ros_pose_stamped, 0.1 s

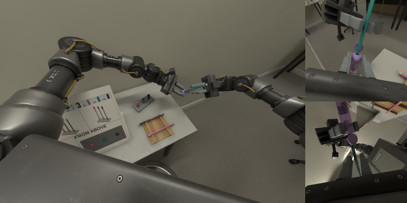R 521 -89 192, -50 86 6, -73 -38 -56, 20. L 548 -50 135, 1 -89 -46, -92 18 -35, 23. Base. Head 14 52. Camera 124 19 549, 60 15 -78, 25 -97 0
right_pose: {position: {x: 0.5206, y: -0.0890, z: 0.1925}, orientation: {x: -0.667, y: 0.151, z: 0.496, w: 0.535}}
right_gripper: {position: 0.0202}
left_pose: {position: {x: 0.5479, y: -0.0502, z: 0.1348}, orientation: {x: 0.470, y: -0.713, z: 0.436, w: 0.284}}
left_gripper: {position: 0.0234}
base: {forward: 0.0000, left: 0.0000, turn_left: 0.000}
head: {pan: 0.249, tilt: 0.901}

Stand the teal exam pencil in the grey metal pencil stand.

right_pose: {position: {x: 0.5197, y: -0.0817, z: 0.1893}, orientation: {x: -0.643, y: 0.122, z: 0.529, w: 0.540}}
left_pose: {position: {x: 0.5476, y: -0.0502, z: 0.1351}, orientation: {x: 0.470, y: -0.713, z: 0.436, w: 0.284}}
left_gripper: {position: 0.0000}
base: {forward: 0.0002, left: 0.0000, turn_left: 0.000}
